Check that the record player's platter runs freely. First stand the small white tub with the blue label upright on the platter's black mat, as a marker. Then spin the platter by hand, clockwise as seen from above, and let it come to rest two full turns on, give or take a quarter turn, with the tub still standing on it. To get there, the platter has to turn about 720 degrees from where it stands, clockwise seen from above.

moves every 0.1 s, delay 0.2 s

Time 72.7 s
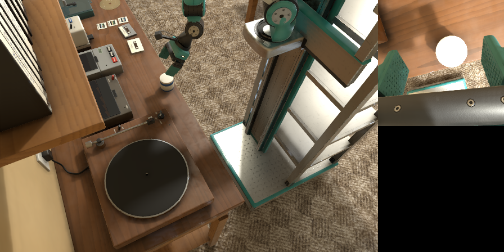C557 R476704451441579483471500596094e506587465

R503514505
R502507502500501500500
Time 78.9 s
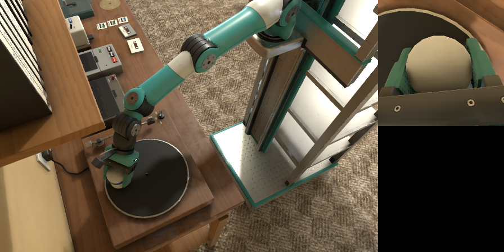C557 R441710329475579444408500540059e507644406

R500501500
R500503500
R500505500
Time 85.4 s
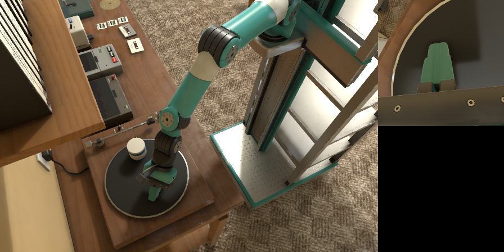C557 R462715315474575439408500540000e516634395

R460502543
R477502553
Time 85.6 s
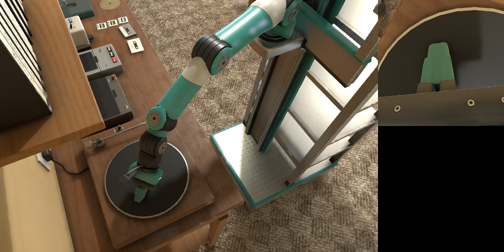C557 R452715319474574439408500540000e512640400

R493502557
R514503554
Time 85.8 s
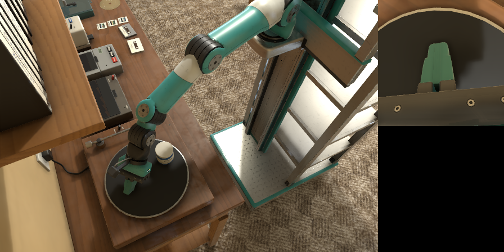C557 R447715327473574438408500540000e507636405

R528503547
R543503535
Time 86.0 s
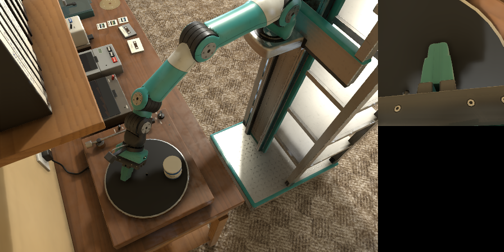C557 R447715339473574438408500540000e505626410

R551503521
R556503504
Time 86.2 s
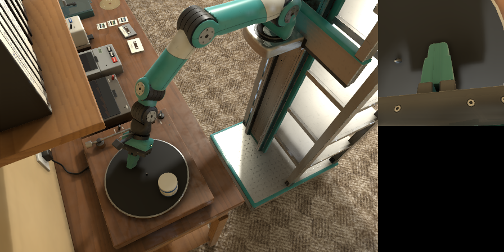C557 R454715347473574438408500540000e506618412

R552503487
R547503469
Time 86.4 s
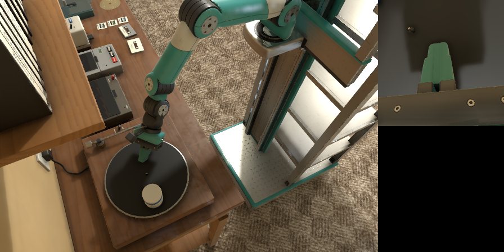C557 R467715350473574438408500540000e509612410

R535503457
R519503449
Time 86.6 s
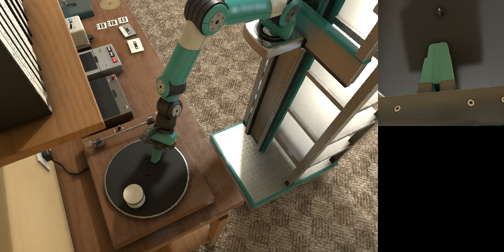C557 R475715346473574438408500540000e515610404

R503502446
R484502447
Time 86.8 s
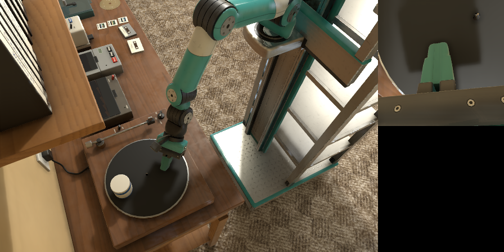C557 R481715337473574438408500540000e519612398

R469502455
R455502469
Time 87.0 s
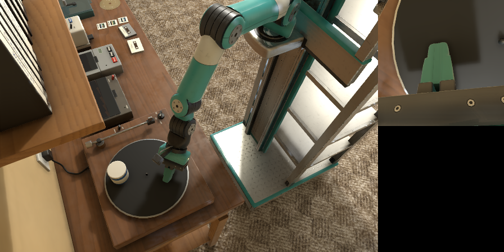C557 R480715326474575439408500540000e521618394

R447502484
R446502504
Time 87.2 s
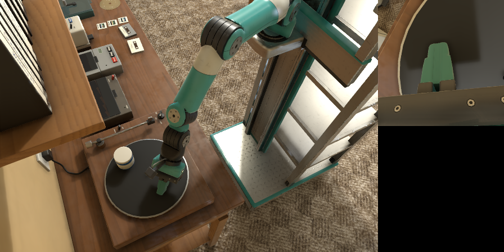C557 R473715317474575439408500540000e519627394

R447502520
R458502537
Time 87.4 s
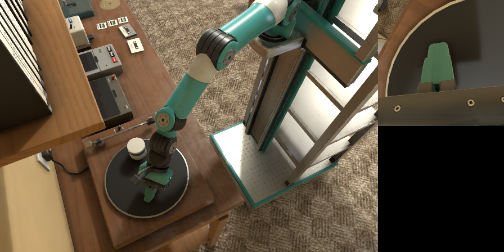C557 R459715316474575439408500539000e515637396

R469502549
R487502556
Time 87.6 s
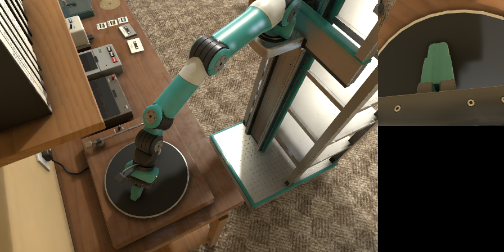C557 R452715320474574438408500539000e511640401

R504502556
R523502551
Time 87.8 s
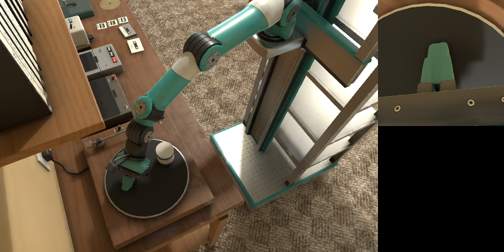C557 R446715333473574438408500540000e506634407

R537502541
R548502525
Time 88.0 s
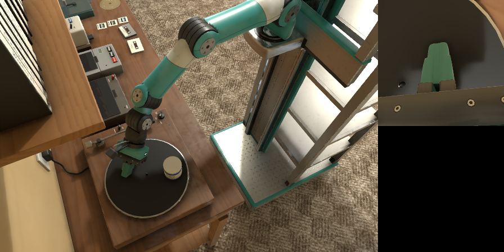C557 R449715342473574438408500540000e505623411

R555502511
R556497494
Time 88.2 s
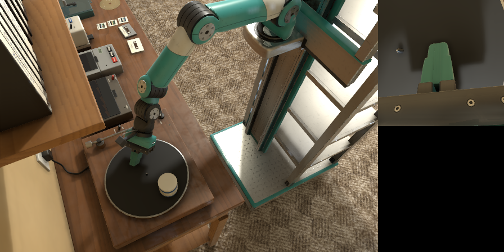C557 R460715350473574438408500540000e507616412

R552489483
R541472483
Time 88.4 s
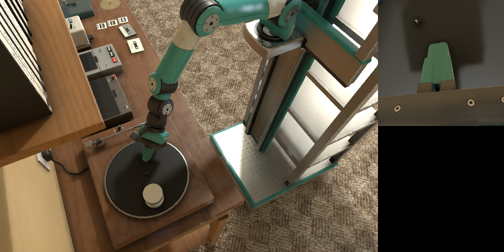C557 R468715350473574438408500540000e511610408

R527460492
R509457510
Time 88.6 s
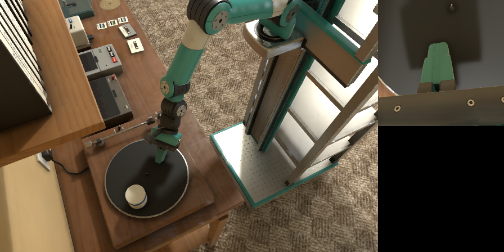C557 R480710346473574439408500540000e517604405

R495461525
R485469533
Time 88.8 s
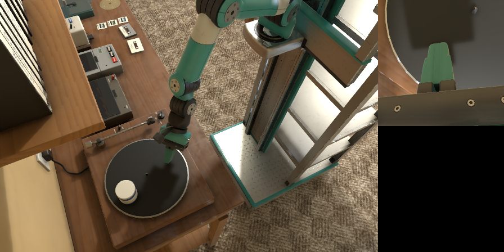C557 R483701347473574439408500540000e520596407

R483476531
R484483527
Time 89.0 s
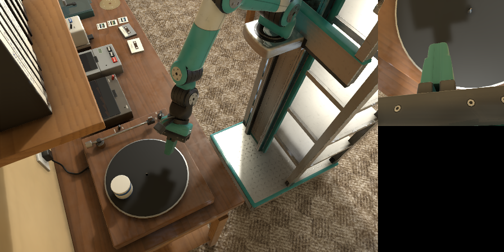C557 R481694354473574439408500540000e520590413

R487487521
R491491514
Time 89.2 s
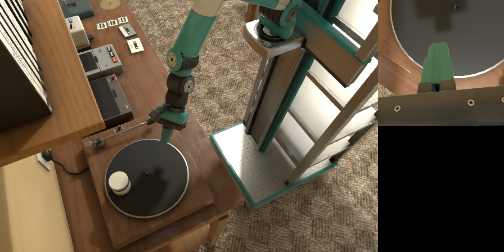C557 R477690359473574439408500540000e519587418

R495494509
R498497504
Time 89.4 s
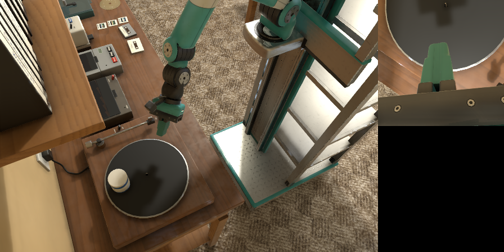C557 R475688363474574439408500540000e518585421

hold
hold
